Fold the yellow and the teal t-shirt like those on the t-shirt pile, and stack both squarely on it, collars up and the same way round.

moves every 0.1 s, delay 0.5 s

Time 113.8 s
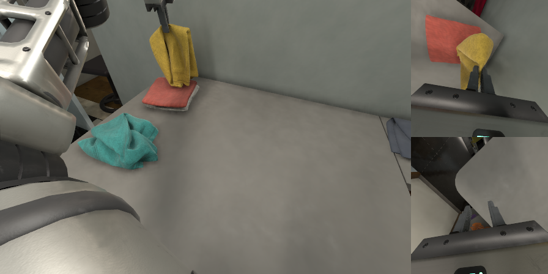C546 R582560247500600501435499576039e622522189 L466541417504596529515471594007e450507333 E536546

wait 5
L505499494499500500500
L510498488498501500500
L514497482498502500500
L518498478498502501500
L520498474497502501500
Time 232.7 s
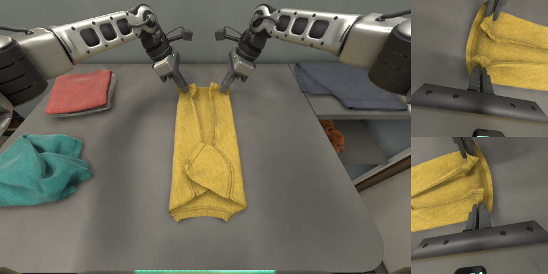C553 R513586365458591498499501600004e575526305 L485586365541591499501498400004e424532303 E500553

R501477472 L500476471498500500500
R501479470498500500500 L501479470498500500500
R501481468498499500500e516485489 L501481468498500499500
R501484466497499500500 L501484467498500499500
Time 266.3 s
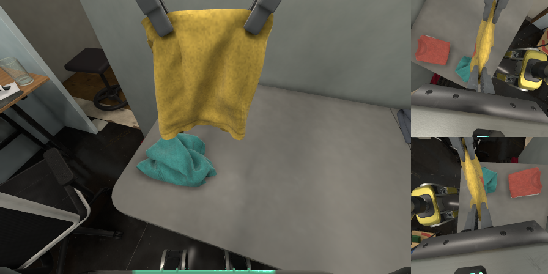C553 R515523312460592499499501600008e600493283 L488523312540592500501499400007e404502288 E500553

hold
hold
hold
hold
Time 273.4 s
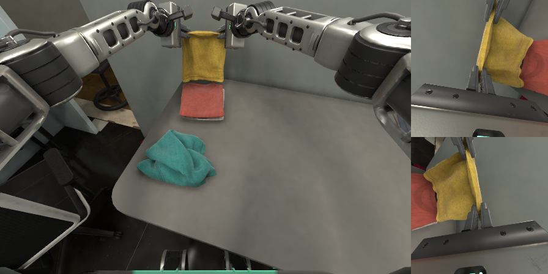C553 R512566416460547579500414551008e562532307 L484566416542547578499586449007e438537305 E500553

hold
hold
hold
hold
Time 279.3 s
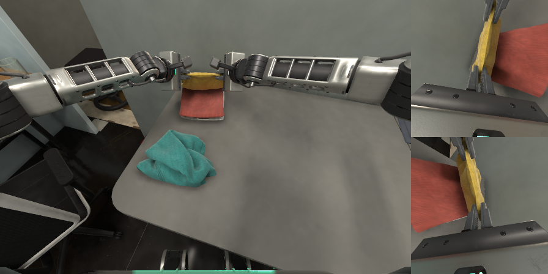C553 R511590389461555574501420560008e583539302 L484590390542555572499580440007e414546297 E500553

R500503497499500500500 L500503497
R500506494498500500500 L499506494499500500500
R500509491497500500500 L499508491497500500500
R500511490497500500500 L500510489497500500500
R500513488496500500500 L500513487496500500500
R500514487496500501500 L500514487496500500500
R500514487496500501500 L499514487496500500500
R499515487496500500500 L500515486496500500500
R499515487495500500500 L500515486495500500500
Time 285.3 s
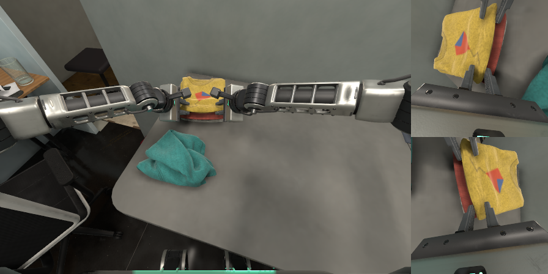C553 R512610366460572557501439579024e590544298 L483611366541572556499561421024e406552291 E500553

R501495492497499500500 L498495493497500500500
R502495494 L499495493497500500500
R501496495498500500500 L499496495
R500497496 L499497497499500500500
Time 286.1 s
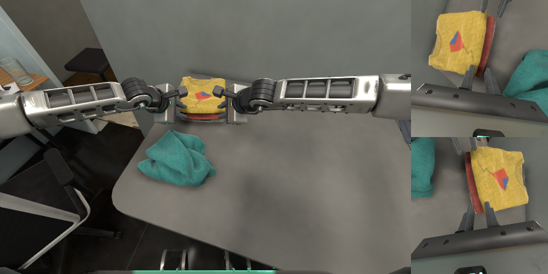C553 R513606358460576551501445584024e594540296 L482607358541576550499555416024e402549289 E500553

R499495495497500500500e501491501 L498496497497500500500
R498489489494500500504 L494490493494500500504
R497484484492501500500 L491484489492501500500
R496482481490500501503 L489481486490501501503
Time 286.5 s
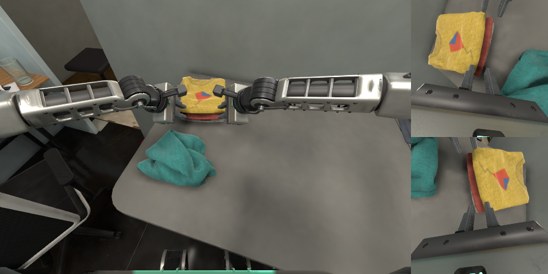C553 R513606357460577550501446584024e594540296 L481606357541577549499554416024e402548289 E500553

R496478478488500501500 L487478484488500501500
R495476475487500500503 L486476483487500500500
R494475473486500500500 L485475482487500500500
R495474474486500500503 L485475482486500500506
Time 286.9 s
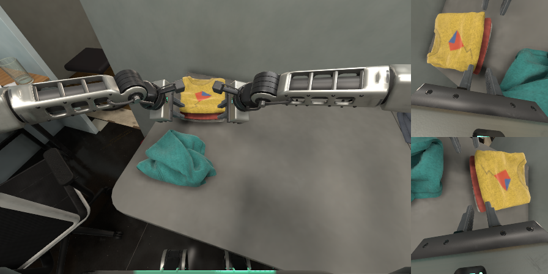C553 R513603354460580546501451587028e594536297 L480603355541579544499549413028e401546288 E500553

R495475474486500500500 L486474482486500500500
R495475474486500500500 L485475482486500501500
R495477475487500500500 L486477483487501501500
R495479478489500501504 L488479485489501500503e496488497
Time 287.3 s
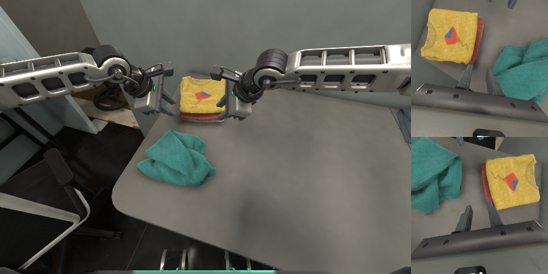C553 R510591342460587528502470595033e596528296 L473592347541587527499531405031e395538286 E500553

R496483483491500501500 L491483489491500500500
R498488488493500500500 L492488492493500501500
R498494493 L496494495496500500500
R499498498 L499498499
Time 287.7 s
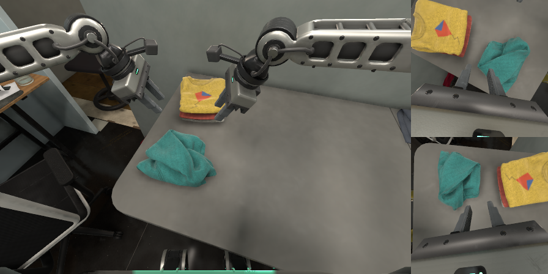C553 R508580331460591510502490599036e596523296 L467581339541591509498510401037e392533284 E500553

hold
hold
hold
R504499497 L497504494500501502500
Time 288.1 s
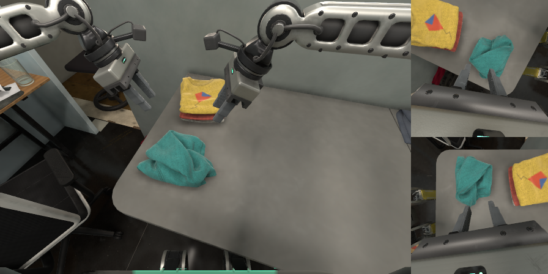C553 R507575325459591501502500600040e596521296 L463575335541591499498500400040e392531283 E500553

R508497494499501500500 L494507487500502505503
R512495491500502500500 L492511480501503507500
R516494489500503500503 L490514477501504508503
R519492487500503500500 L489518473501505510500
R521491485500504500504 L489521471501506512503
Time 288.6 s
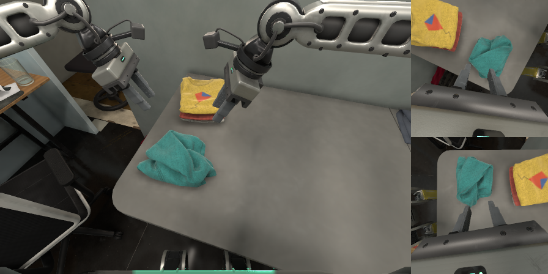C553 R508575325459591501502500600040e596521296 L463576334540592499497500400040e391531283 E500553

R524491483500504500500 L489523472501507513500
R525490482500504500500e524494475 L490525475501507513500
R526489481499504500500 L492528478501505510500e498505498
R527489480499504500504 L494529481501503506500e498505497
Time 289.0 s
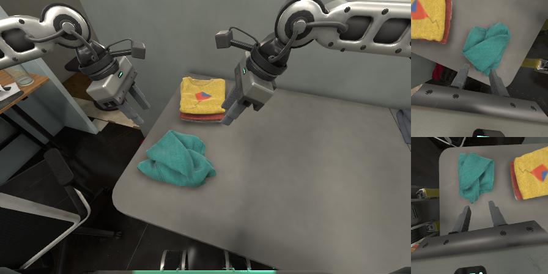C553 R514572320459591502506500600043e603520291 L459582324528596498491501400046e388531279 E500553

R526490481500504500500 L495527485
R523491483500504500500 L497526489
R518492487499503500500 L498522493
R513495490499502499500 L499516496
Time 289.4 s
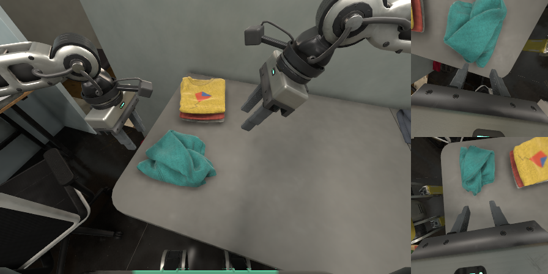C553 R525567312459591505512500599045e614518280 L455593313510599498482500402049e387532278 E500553

R507498495 L499509499
hold
hold
R500500500
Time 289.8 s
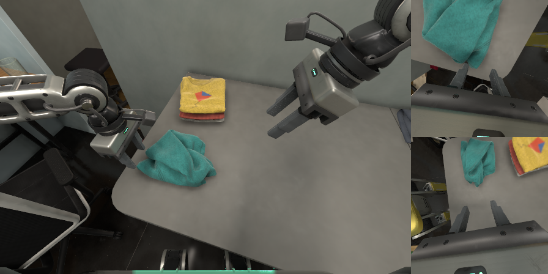C553 R536563305459591507518500598049e622518268 L453604308508600499481500402049e386536276 E500553

L500500500
L500503499
L499507499
L498510499
L498512499
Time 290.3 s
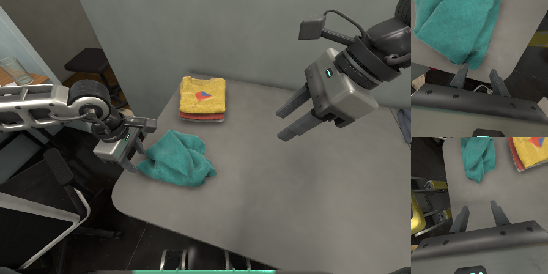C553 R537563303460591507519501598049e623519266 L453606307508600499481500402049e386537276 E500553

L498515498
L499517498499501500500
L499517499
L499517500
L499515500
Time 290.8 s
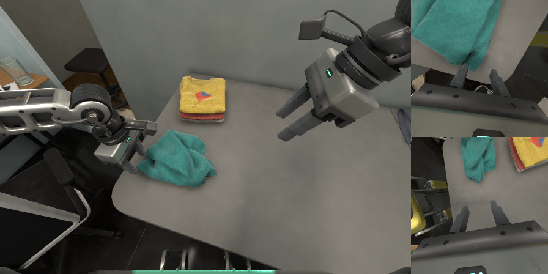C553 R537563303460591507519501598049e623519266 L453610307508600499481500402049e386538275 E500553

L499514500
L500511500
L500508500
L500504500
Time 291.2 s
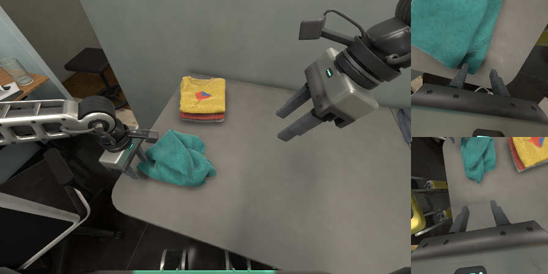C553 R537563303460591507519501598049e623519266 L452617307508600498480499402049e387541275 E500553

L500502500
hold
hold
hold
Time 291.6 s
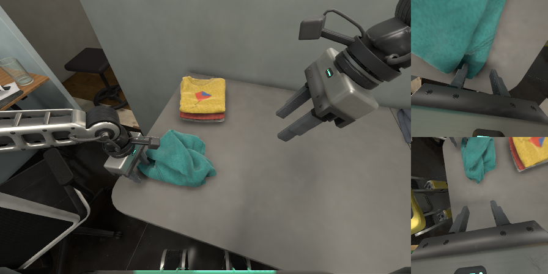C553 R537563303460591507519501598049e623519266 L452622306508600498480499402049e387543276 E500553

hold
L500501500
L500502500
L500502500500500500495
L500501501
L500501501500500500489
L500501501
L501501501500500500493
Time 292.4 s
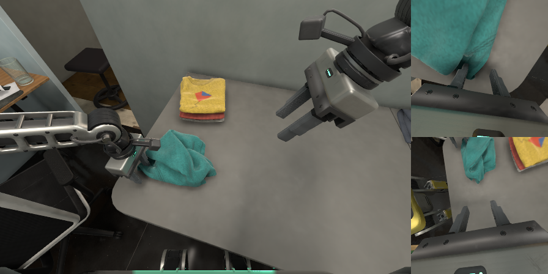C553 R537563303460591507519501598049e623519266 L452623307508600498480500402049e387544276 E500553

L501501502
L501502502499500500494
hold
L500502501500500500494
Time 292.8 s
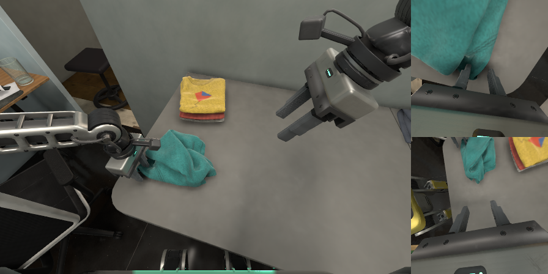C553 R537563303460591507519501598049e623519266 L452623307508600498480500402038e387544276 E500553

L500502502
L500502502500500500494
L500502502
L500502502500500500495
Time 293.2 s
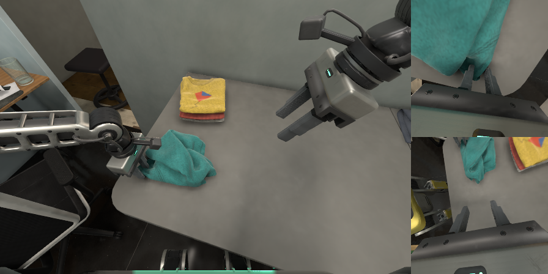C553 R537563303460591507519501598049e623519266 L452623308509600498480500402025e388544276 E500553

L501502502
L501503502499500501495
L500502502
L500502502500500500500
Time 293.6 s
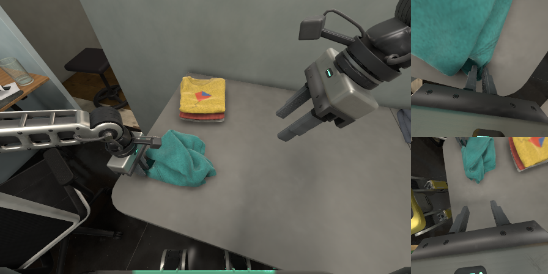C553 R537563303460591507519501598049e623519266 L452623309509600498480500402013e388544277 E500553

hold
hold
R503500502500500501500 L500494500
R506500503500499502503 L501485501
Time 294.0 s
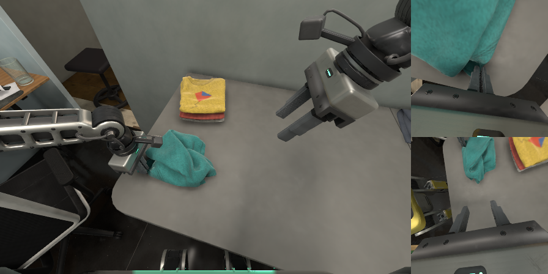C553 R537563303460591507519501598049e623519266 L452623309508600498480499402003e389544277 E500553

R508499503501498503500 L503475501500499500500
R510499504501498504500 L504468501
R511500504500497504500 L505463502500499499500
R511501505500497504500 L506459503
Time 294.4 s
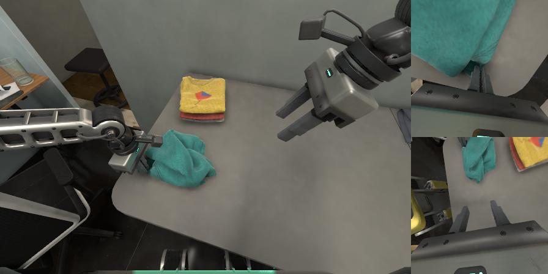C553 R538563304460591507519501598049e623519266 L453622309508600498480500402003e389544277 E500553

R510500505501497504500 L507458503500498497500
R510500504501497504503 L509459503501496495500
R509500503500497504500 L510460504501496495500
R508500503500498504500 L512459504501496495500e500484502
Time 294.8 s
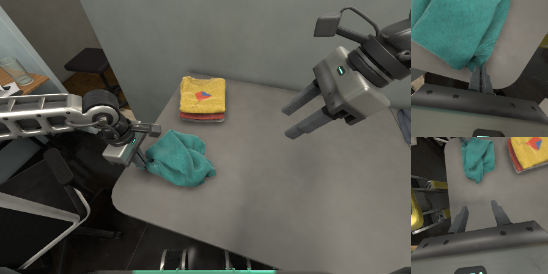C553 R542562305454589506515501599052e626521261 L454609310509600499481500402003e387539277 E500553

R507500503500498503500 L513459504501496495500e501484503
R507500503501498503500 L513460505501497495500e502485504
R506500503501497503500 L512460505501497495500
R506500502500497503503 L512459506501496495500
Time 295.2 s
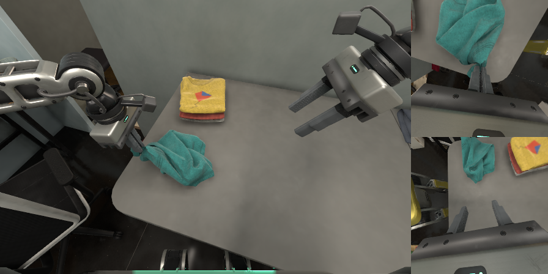C553 R546562307449586505511501599055e627523256 L458591312515599501486503401003e386533277 E500553

R505500502500498503500 L512460505501496495500
R504500502500498504500 L512460505501497495500
R504500501501498504500 L511459505501496495500
R504500501501498503500 L510459505501496494500
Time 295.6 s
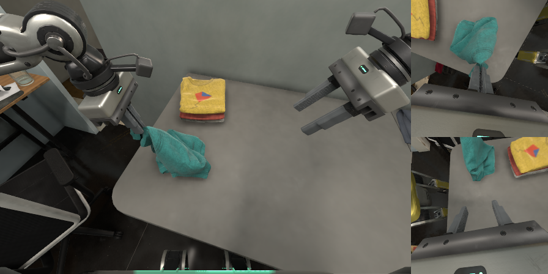C553 R549563308444583503507500600055e628524254 L463574314522597503491505401003e387527279 E500553

R502500501500497503500 L509458505501497494500e505483502
R501500501500497503500 L507458505501498494500
R501500501500498503500 L507458504501499494500
R501500500500499502500 L506457504502500493500
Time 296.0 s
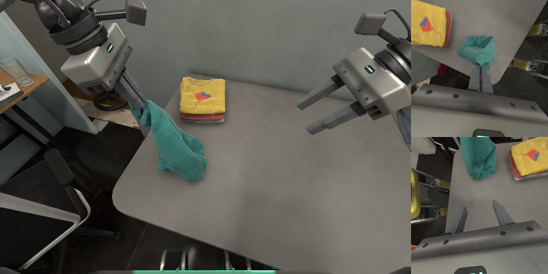C553 R551563309440580502504500600058e629525252 L468555316529595506498507400003e390521281 E500553

L506458504502501492500
L505458504502501492500
L505457504502501493500
L505457504501501493500
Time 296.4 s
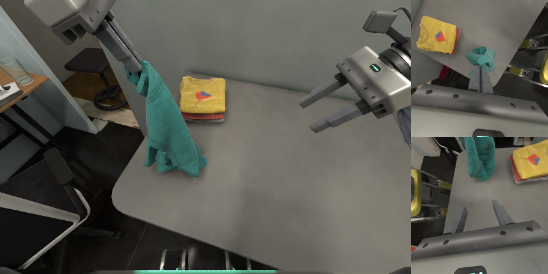C553 R552562310436577500500500600058e629525251 L472536318538592509502509400003e392513282 E500553

L505457504501501492500
L505458504502501492500e509483501
L504457503502501493500
L504457503502501493500
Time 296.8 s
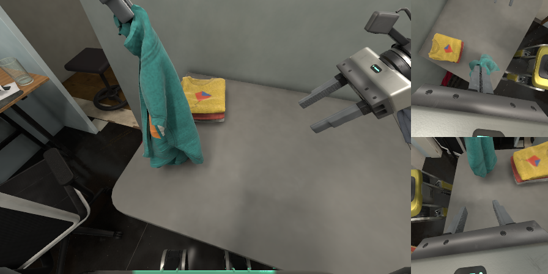C553 R552562310436576499499500600058e629526251 L474517320548587511501512401003e395508283 E500553

L504457503502501492500
L503458503501500492500
L502461503501500493500
L502465503502501494500
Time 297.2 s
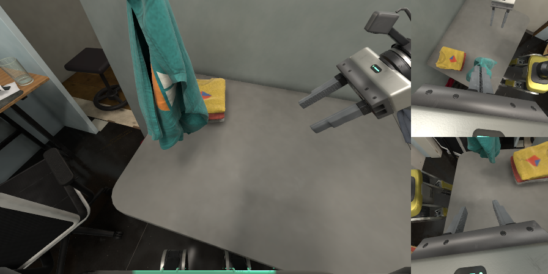C553 R552562310436576499499500600058e629526251 L476498321558581512501514401003e400501284 E500553

L501472502502501495500
L501479501501500496500
L500488501
hold
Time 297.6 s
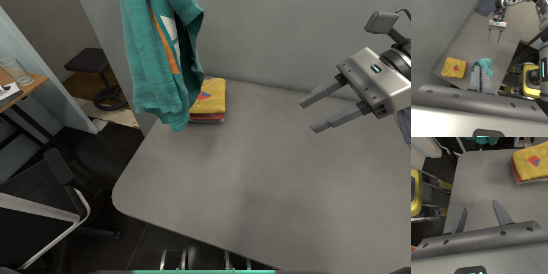C553 R552562310436576499499500600058e629526251 L477480322566574512501515401003e406494285 E500553

hold
L500501500
hold
hold
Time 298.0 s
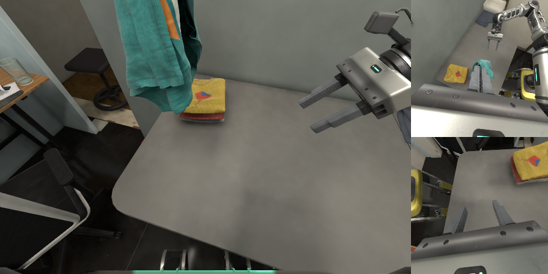C553 R552562310436576499499500600058e629526251 L478470323570570513501517401003e409490285 E500553

hold
hold
hold
hold
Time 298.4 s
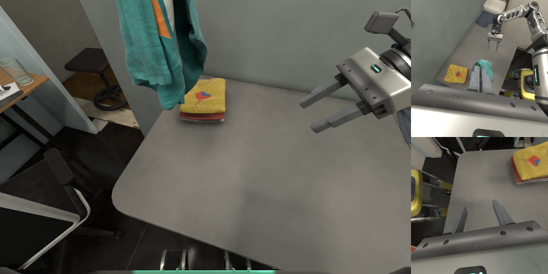C553 R552562310436576499499500600058e629526251 L478470323570570513502517401003e409490285 E500553

hold
hold
hold
hold
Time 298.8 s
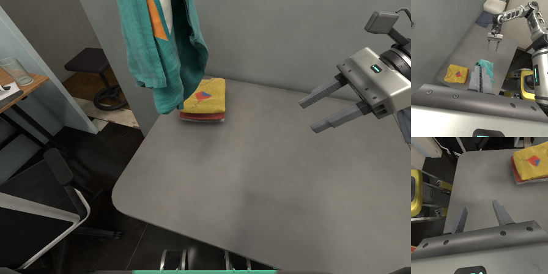C553 R552562310436576499499500600058e629526251 L478470323570570513502517401003e409490285 E500553

hold
hold
hold
hold
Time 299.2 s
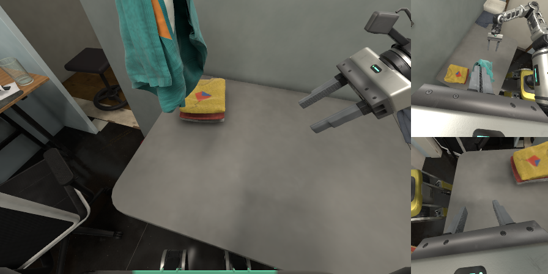C553 R552562310436576499499500600058e629526251 L478470323570570513502517401003e409490285 E500553

hold
hold
hold
hold
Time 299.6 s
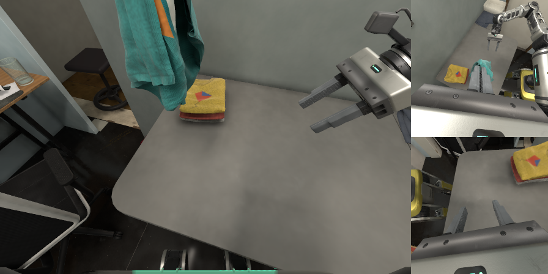C553 R552562310436576499499500600058e629526251 L478470323570570513502517401003e409490285 E500553

hold
B500500498
B500500490
B500500476
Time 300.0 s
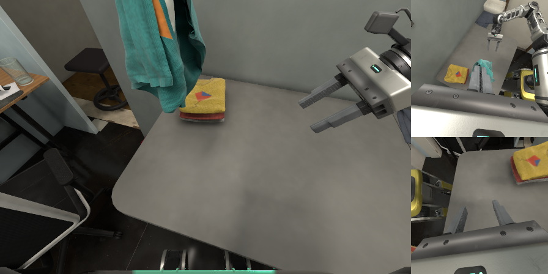C553 R552562310436576499499500600058e629526251 L478470323570570513502517401003e409490285 E500553

L501500500 B500500462
L502500500 B500500450
R501500499 B500500440
B500500433
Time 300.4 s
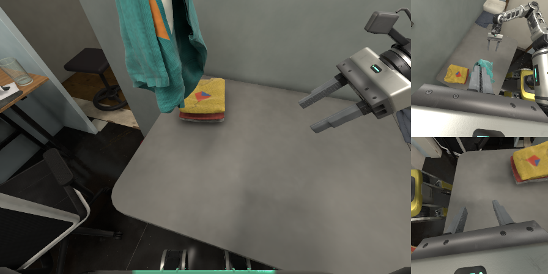C553 R552562310436577499499500600058e629526251 L478470323570570513502517401003e409490285 E500553

L501500500 B500500429
B500500427
B500500429
B500500433
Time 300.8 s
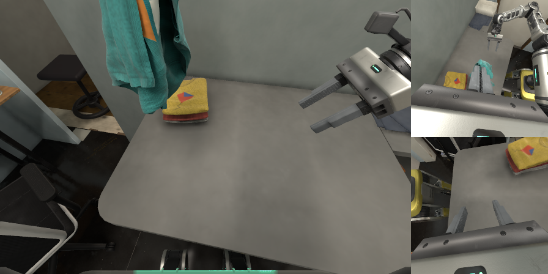C553 R552562309436577499499500600058e629526251 L478470323570570513502517401003e410490285 E500553

R500500500 B500500440
B500500450
L499499500 B500500462
B500500474
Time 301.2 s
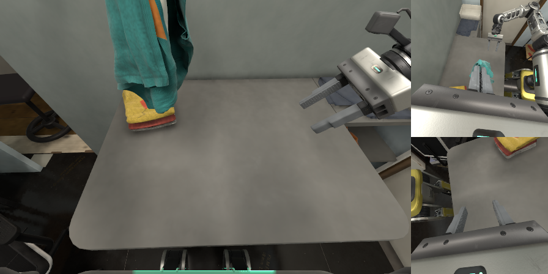C553 R552562309436576499499500600058e629526251 L478471323570570513502517401003e409490285 E500553

R499500500 B500500488
R499500501 L499500499 B501500498
B504500501
B507500501
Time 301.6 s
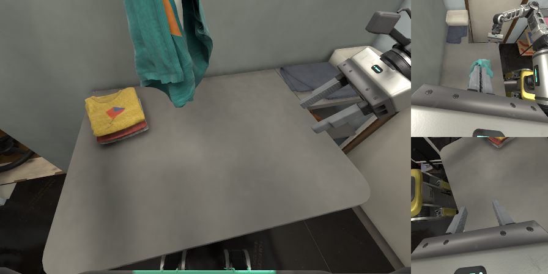C553 R552562309435576499499500600058e628526253 L478471323570570513502517401003e408490284 E500553

B508500500
L500500501 B508500500
B506500500
hold
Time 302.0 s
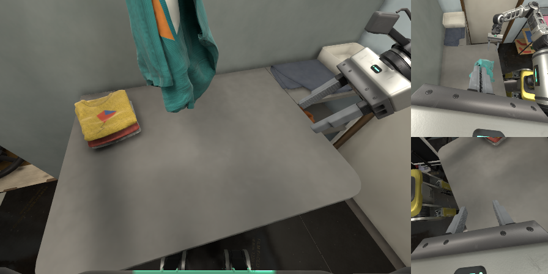C553 R552562310436576499499500600058e629526251 L478470323570570513502517401003e409490285 E500553

hold
hold
hold
hold
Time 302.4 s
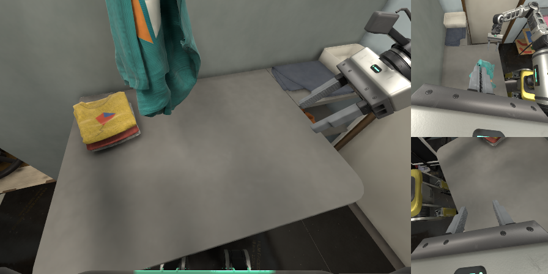C553 R552562310436576499499500600058e629526251 L478470323570570513502517401003e409490285 E500553

hold
hold
hold
hold
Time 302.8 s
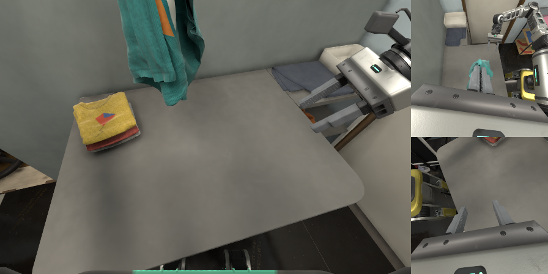C553 R552562310436576499499500600058e629526251 L478470323570570513502517401003e409490285 E500553

hold
hold
hold
hold
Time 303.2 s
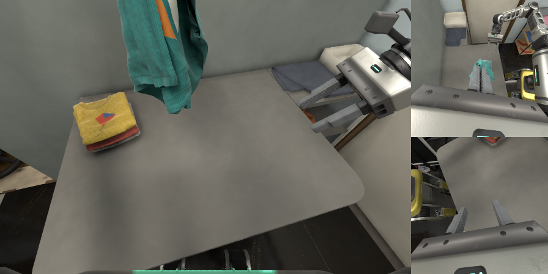C553 R552562310436576499499500600058e629526251 L478470323570570513502517401003e409490285 E500553

hold
hold
hold
hold
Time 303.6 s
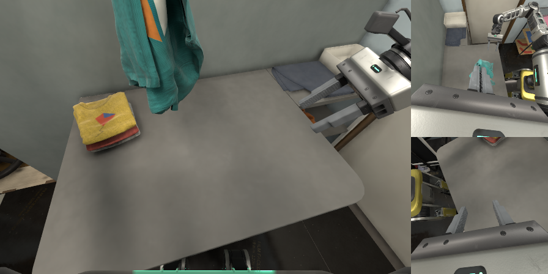C553 R552562310436576499499500600058e629526251 L478470323570570513502517401003e409490285 E500553

hold
hold
hold
hold
